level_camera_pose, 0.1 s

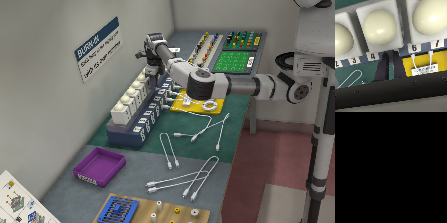R -165 785 1389, -17 98 5, 32 0 95, 11. Base. Camera 926, -7 56 83, 99 13 0
R459696597483598505532500595011 B500500500

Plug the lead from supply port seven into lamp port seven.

R457696598483598505532501595000
